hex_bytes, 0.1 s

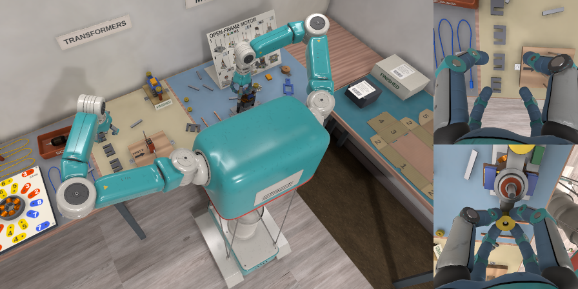R 117 977 911, 0 100 0, -9 0 -100, 19, tips 0 -16 123, 15 0 123, 0 17 123, -17 0 123. L -416 898 638, -18 95 26, 23 -22 95, 60, tips 0 37 123, 37 0 123, 0 -37 123, -37 0 123. Base. Camera 1128, 1 84 54, 100 -1 0

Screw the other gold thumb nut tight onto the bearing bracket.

8008008007FC7FDAA1F84800800800800800800800800800800800800800800800800800800858800800800800800800800800800800800800800800800
